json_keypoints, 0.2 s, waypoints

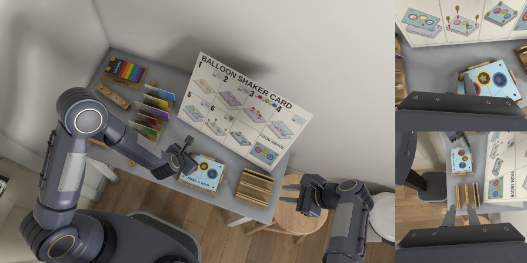R 435 -349 185, -4 50 -87, 100 7 -1, 27. L 463 -19 44, 51 -18 -84, -33 -95 0, 13. Base. Camera 177 -126 1109, 33 11 -94, 41 -91 4
{"right": {"points": [439.8, -408.7, 289.3, 411.6, -350.6, 185.5, 458.0, -347.2, 185.2]}, "left": {"points": [401.2, 1.5, 145.0, 457.2, -35.1, 44.0, 468.0, -3.8, 44.0]}, "base": [0.0, 0.0, 0.000]}

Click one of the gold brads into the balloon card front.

{"right": {"points": [439.4, -408.8, 289.8, 411.2, -350.7, 186.0, 457.6, -347.3, 185.8]}, "left": {"points": [401.1, 1.7, 147.0, 454.3, -41.4, 45.7, 469.6, 3.1, 45.7]}, "base": [0.0, -0.1, 0.000]}
